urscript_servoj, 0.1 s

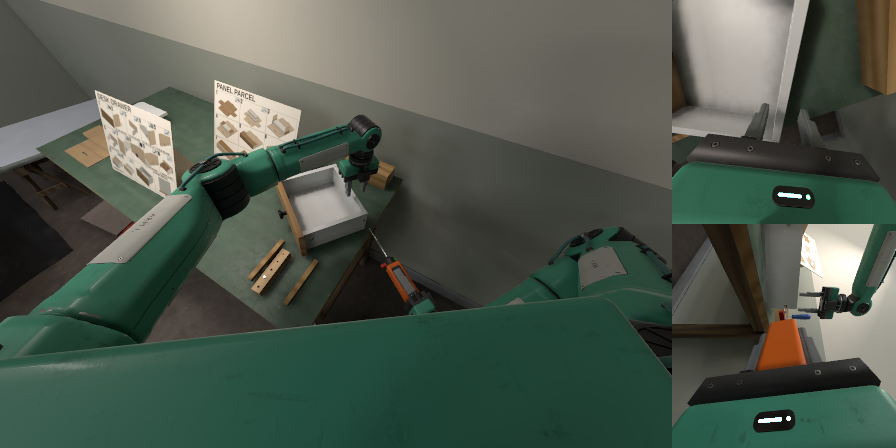R joints 50 52 -138 123 -78 -92 22, 347 -209 53, 94 33 -1, -5 17 98, 42. L joints 74 -5 -83 60 72 -90 82, 632 -124 116, -1 3 -100, 31 -95 -3, 44. Torso joints 670. Base. Head -6 55. Camera 127 -10 669, 56 -5 -83, -10 -100 0
servoj([0.8812, 0.9007, -2.4126, 2.1535, -1.3627, -1.6137, 0.3900]) # right
rq_move(158) # right
servoj([1.2892, -0.0862, -1.4572, 1.0459, 1.2514, -1.5775, 1.4360]) # left
rq_move(154) # left
set_torso([0.670])
set_base([0.000, 0.000, 0.0000])
set_head([-0.0982, 0.9683])

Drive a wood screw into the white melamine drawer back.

servoj([0.8812, 0.9003, -2.4117, 2.1542, -1.3628, -1.6150, 0.3890]) # right
rq_move(180) # right
servoj([1.2895, -0.0858, -1.4570, 1.0468, 1.2516, -1.5777, 1.4363]) # left
set_base([0.000, 0.000, 0.0001])
